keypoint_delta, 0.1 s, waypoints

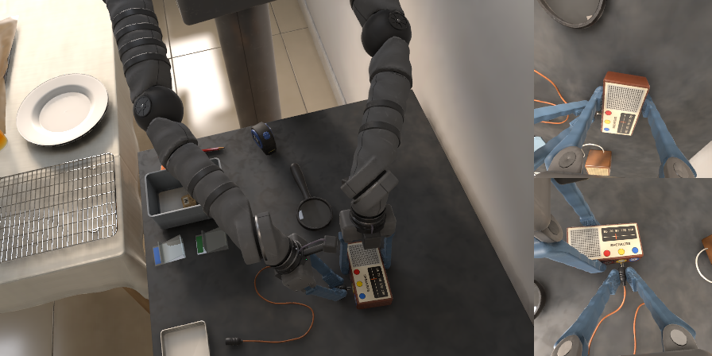R 44 983 349, 56 82 -9, 11 -19 -98, 12. L 109 984 404, 2 98 -17, 99 0 11, 71. Camera 1007, -9 84 54, 99 10 0

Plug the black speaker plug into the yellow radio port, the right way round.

R502499498502498488500502512 L500499499490501502510501503
